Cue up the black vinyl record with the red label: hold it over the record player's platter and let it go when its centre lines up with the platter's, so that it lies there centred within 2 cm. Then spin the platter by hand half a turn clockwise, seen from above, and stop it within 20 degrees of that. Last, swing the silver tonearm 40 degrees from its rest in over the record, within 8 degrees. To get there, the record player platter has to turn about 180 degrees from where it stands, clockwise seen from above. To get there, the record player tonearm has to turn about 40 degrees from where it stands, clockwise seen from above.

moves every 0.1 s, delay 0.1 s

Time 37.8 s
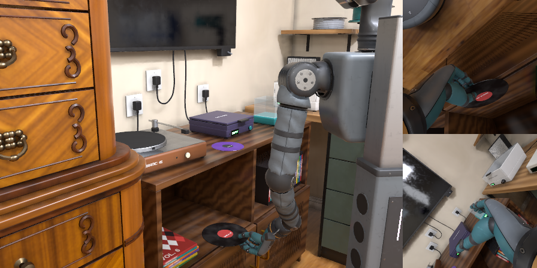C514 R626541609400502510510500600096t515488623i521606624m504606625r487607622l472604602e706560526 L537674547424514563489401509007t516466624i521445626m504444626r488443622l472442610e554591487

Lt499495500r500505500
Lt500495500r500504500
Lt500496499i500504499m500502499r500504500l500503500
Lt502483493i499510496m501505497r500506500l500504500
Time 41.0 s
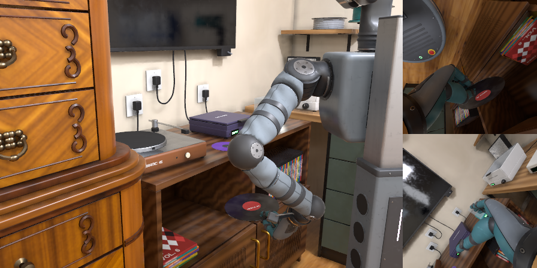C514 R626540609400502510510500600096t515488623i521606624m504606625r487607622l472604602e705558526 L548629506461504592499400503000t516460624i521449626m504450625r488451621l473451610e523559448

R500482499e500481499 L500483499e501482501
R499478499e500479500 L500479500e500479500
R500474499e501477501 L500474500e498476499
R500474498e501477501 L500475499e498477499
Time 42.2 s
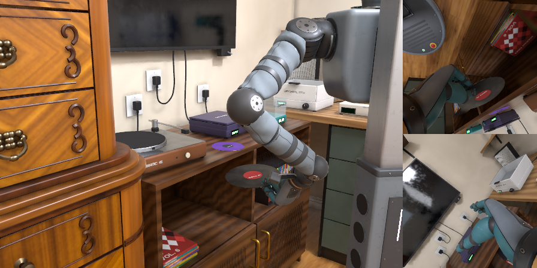C514 R626512609400502510510500600096t515488623i521606624m504606625r487607622l472604602e706530526 L547601506461504592499400503000t516461624i521449626m504450625r488451621l473451610e523531448

R500480499e500481500 L500481500e500481500
R500480499e500480500 L500480500e500480500
R500480499e500480500 L500481499e501480500
R500480498e500480499 L500481499e501480500
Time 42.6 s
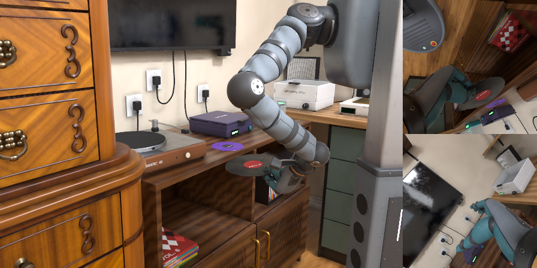C514 R626503609400502510510500600096t515488623i521606624m504606625r487607622l472604602e706522526 L548592506461504592499400503000t516461624i521449626m504450625r488451621l473451610e523522448

R500478498e500479500 L500478499e500479500
R500479499e500480500 L500479499e500479500
R500480499e500480500 L500481499e500480500
R500483499e499482499 L500483499e501482500
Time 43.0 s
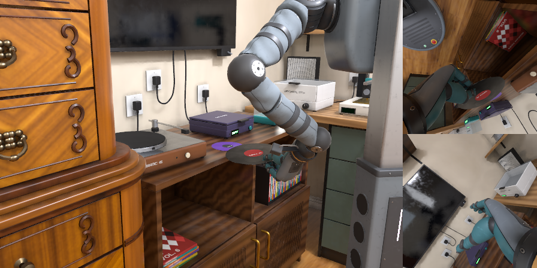C514 R626494609400502510510500600096t515488623i521606624m504606625r487607622l472604602e706513526 L548583506461504592499400503000t516461624i521449626m504450625r488451621l473451610e523513448

R500487498e499485498 L500487499e502485500
R500493498e499491499 L500493499e502491500
hold
hold
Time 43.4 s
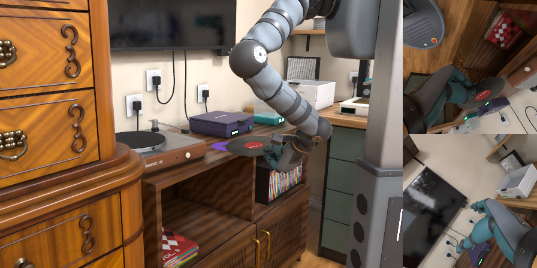C514 R626489609400502510510500600096t515488623i521606624m504606625r487607622l472604602e705508526 L548579506461504592499400503000t516461624i521449626m504450625r488451621l473451610e524509448

hold
hold
L498497500500498500500
L495493501500495500500
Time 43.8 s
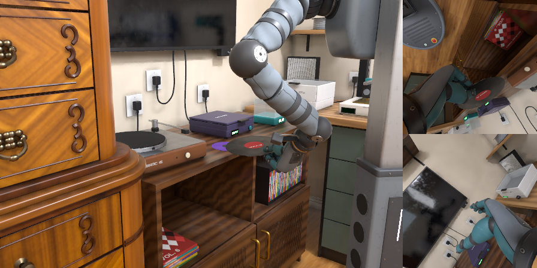C514 R626489609400502510510500600096t515488623i521606624m504606625r487607622l472604602e705508526 L547578506460504592498400503000t516461624i521449626m504450625r488451621l473451610e524509448

R500499499 L491489502500492500500t502467482i497523488m500508496r500501500
L487485504500488499500
L483481507500485499500
L480479508499483500500r501503499
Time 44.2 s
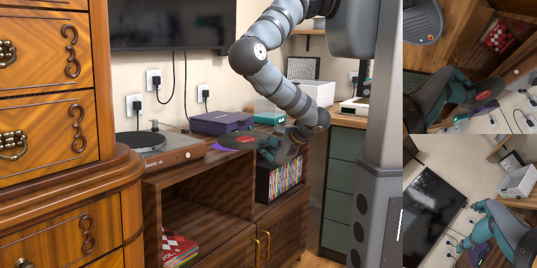C514 R626489609400502510510500600096t515488623i521606624m504606625r487607622l472604602e705508526 L541572508445505583497400504000t515461624i522450626m503450625r488450622l473451610e523507447

L477479509499482500500
L475480510500482499500
L473481510500483499500
L471482510499484500500
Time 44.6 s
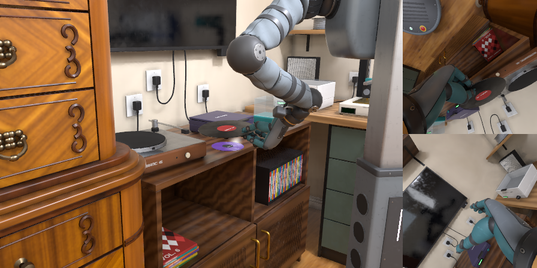C514 R626489609400502510510500600096t515488623i521606624m504606625r487607622l472604602e705508526 L529563512425507565494400504000t515461624i522450626m503450625r488451622l473451610e522506448

L469483511499484500500
L467485511500485499500
L465487511500486499500
L463489511500487499500
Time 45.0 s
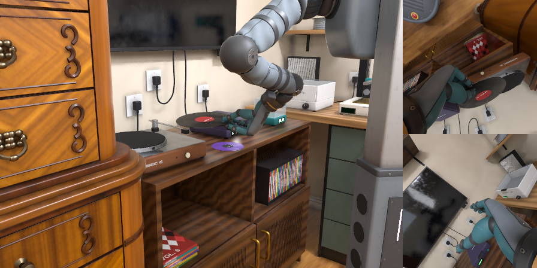C514 R626489609400502510510500600096t515488623i521606624m504606625r487607622l472604602e705508526 L514557517412509546492400504000t515461624i522450626m503450625r488451622l473451610e518506452

L460491511500488499500
L458493511500490499500
L457496511500491499500
L455499510500492499500
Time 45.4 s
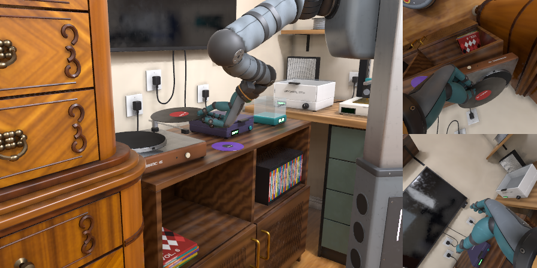C514 R626489609400502510510500600096t515488623i521606624m504606625r487607622l472604602e705508526 L495554522406511531490401503000t515461624i522450626m503450625r488451622l473451610e511502457

L453501510500494498500
L453503510499496498500
L455505510499497497500
L458507509499498495500
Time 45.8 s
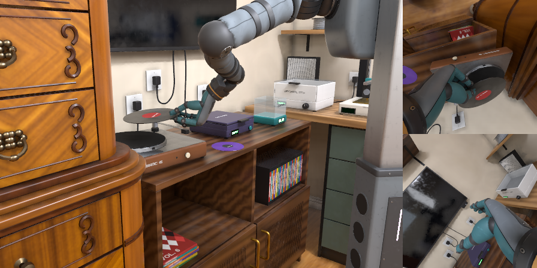C514 R626489609400502510510500600096t515488623i521606624m504606625r487607622l472604602e706508525 L474556527404514524486401503000t515461624i522450626m503450625r488451622l473451610e507498462

L465509507499499493500
L473511505499500492500
L483511503498501492500
L492510501498501493500
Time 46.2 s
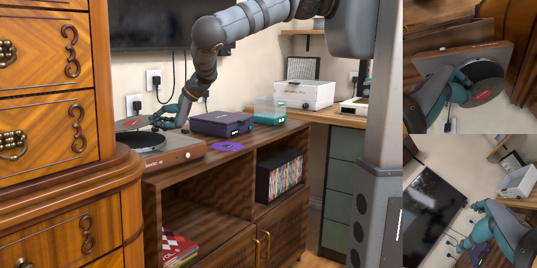C514 R626489609400502510510500600096t515488623i521606624m504606625r487607622l472604602e706508525 L461561530406526523475403506000t515461624i522450626m503450625r488451622l473451610e504495466

L498507500499500495500
L500504499500500497500
L501502499
hold
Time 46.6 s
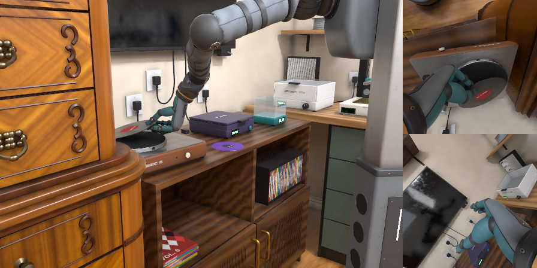C514 R626489609400502510510500600096t515488623i521606624m504606625r487607622l472604602e706508525 L460564530408531522470405507000t515461624i522450626m503450625r488451622l473451610e503495467

hold
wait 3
L502498498
hold
hold
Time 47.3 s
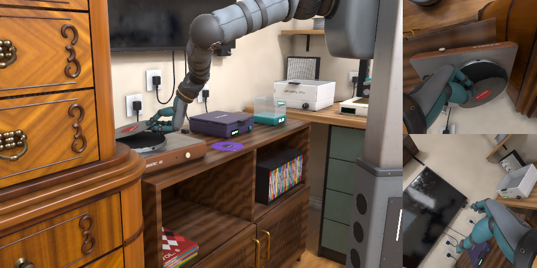C514 R626489609400502510510500600096t515488623i521606624m504606625r487607622l472604602e706508525 L461564530408531523470405507000t515461624i522450626m503450625r488451622l473451610e503495467

hold
Lt501482493i498512495m501504498r500502499
Lt500499500i500501500m500501500r500501500
Lt500501500i500499500m500499500r500499500l500499500
Lt500501500i501499500m500498500r500497500l500498500
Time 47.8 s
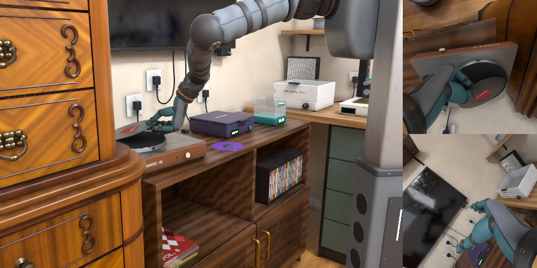C514 R626489609400502510510500600096t515488623i521606624m504606625r487607622l472604602e706508525 L461564530408531522470405507000t515462625i521449626m503450625r488451622l473451610e503495467

Lt500501499i501494501m500497499r500497500l500497500
Lt500501499i501494501m500497500r500497500l500496500
Lt500507499i501486499m500490500r500492499l499489500
Lt500507500i500485498m501490500l500491500
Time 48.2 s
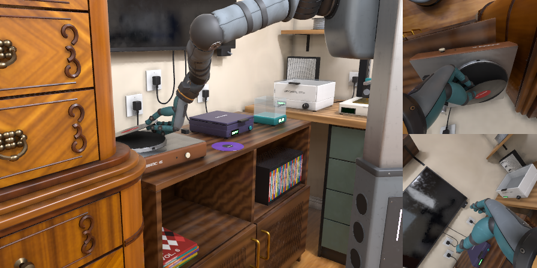C514 R626489609400502510510500600096t515488623i521606624m504606625r487607622l472604602e706508525 L461564530408531522470405507003t515465624i522448626m503447625r488447622l473447609e503495467

Lt500504500i499489499r500491500
Lt500499500i499497500l500494500
Ll500496500
Li500503500
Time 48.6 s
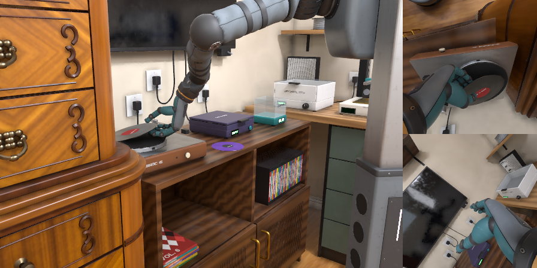C514 R626489609400502510510500600096t515488623i521606624m504606625r487607622l472604602e706508525 L461564530408531522470405507018t515470624i521436625m504437625r488437621l472437610e503495467

hold
hold
Lt500500501
L514500496
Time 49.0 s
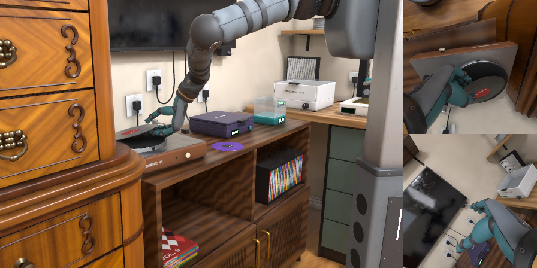C514 R626489609400502510510500600096t515488623i521606624m504606625r487607622l472604602e706508525 L461564530408531522470405507016t515469624i521437626m504437625r488437621l472435610e503495467

L536501491
L543498489499500499500
L531492492499500497500
L516491496499500497500
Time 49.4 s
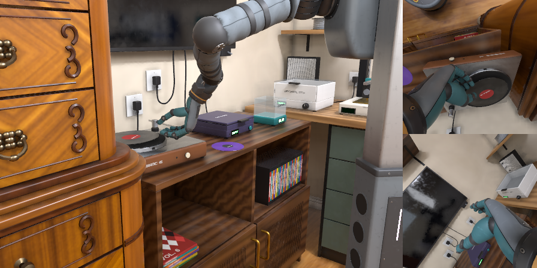C514 R626489609400502510510500600096t515488623i521606624m504606625r487607622l472604602e706508525 L474563527408532522468405508016t515469625i521438625m504437625r488437621l472435610e505496463

L506496498
L501499499
hold
hold
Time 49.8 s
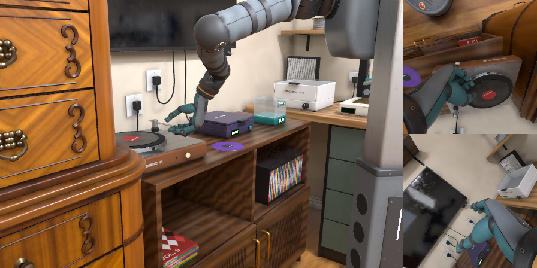C514 R626489609400502510510500600096t515488623i521606624m504606625r487607622l472604602e705508526 L477562526409535522466406508016t515469625i521438625m504437625r488437621l472435610e505495462

hold
Li500499500
Lt515494499i501487502m500495502r499499500
Lt538478491i502460498m500478506r499488503l498495500
Lt548460476i504438486m500446501r497459501l494482499
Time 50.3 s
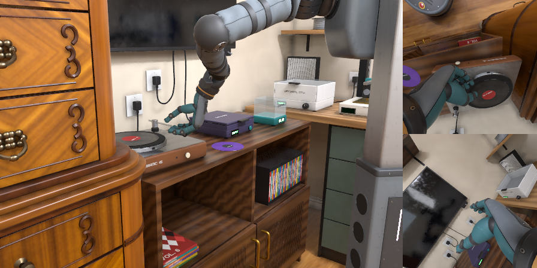C514 R626489609400502510510500600096t515488623i521606624m504606625r487607622l472604602e705508526 L477562526409534522467406508021t532462624i522422627m504430628r487434622l472434610e505495462

Lt535448462i504439474m500424482r496439491l489458489
Lt504446456i503463478m501435471r496437476l488453480
Lt494465470i501480485m501463474r498459476l494463478
Lt494486487i500491492m499477485r500487490l499488491
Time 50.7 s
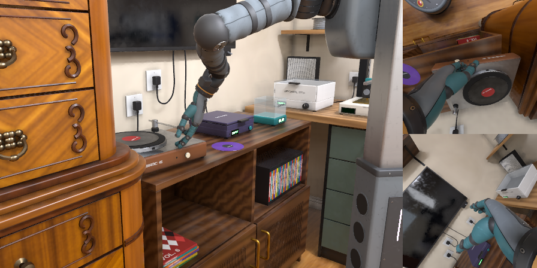C514 R626489609400502510510500600096t515488623i521606624m504606625r487607622l472604602e705508526 L475559527408532523469405507016t563401577i526367607m506373622r484370611l459384592e505495463

R499500500 Lt500502501i497503503m498489493r500495496l500497497
Lt497515511i494531518m498524505r500516507l500509507
Lt487528514i491565524m499567488r503559504l505539515
Lt475539509i494579514m501578457r506583472l515572496
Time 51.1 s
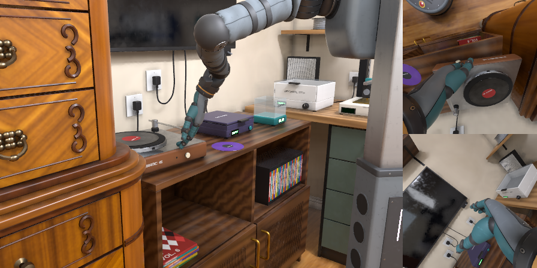C514 R626489609400502510510500600096t515488623i521606624m504606625r487607622l472604602e705509526 L478562526409536522465407509006t556412586i521381618m504403626r485393619l461394599e505495462

Lt468541496i496567508m502554453r506568451l516568466
Lt475530492r503529455l506539459
Lt486516494i500506499m501503491l504509474
R502500498 Lt495504497i500502499m500501494r500501493l504500493
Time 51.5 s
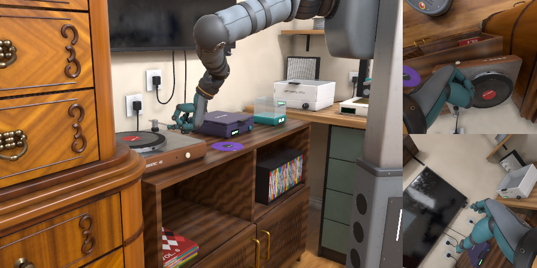C514 R626489609400502510510500600096t515488623i521606624m504606625r487607622l472604602e705508526 L476562526409535522466406508000t524453582i517447626m506457579r490460570l477462564e505495462

L501499498501499500500t498502499i500503499m500500495r500500496l501499496
L500498501503497499500t498502499i500504499m500499496
R500499499 L499497503505494497500r500499498l500499497
L497494506508490495500
